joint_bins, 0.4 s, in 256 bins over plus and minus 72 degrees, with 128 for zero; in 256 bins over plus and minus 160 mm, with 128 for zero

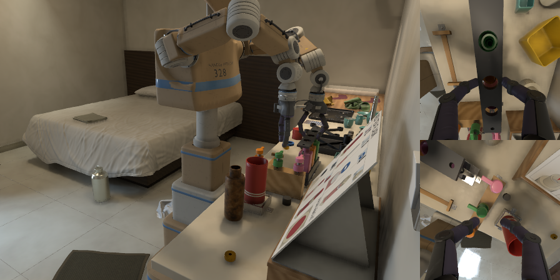R joints 113 10 -124 95 -59 19 -124, 405 -149 210, 0 0 -100, 46 -89 0, 38, tips 0 -27 145, 0 27 146. L joints 102 -6 -125 63 -62 26 -19, 457 89 173, 0 0 -100, 100 -1 0, 38, tips 0 28 145, 0 -26 146. Torso joints 589. Base. Camera 659 -1102 544, -47 82 -33, 86 50 1

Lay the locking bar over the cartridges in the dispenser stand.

128 128 128 128 128 128 128 76 128 128 128 128 128 128 126 128 127 127 129 127 128 46 128 128 128 128 128 128 128 128 128 128
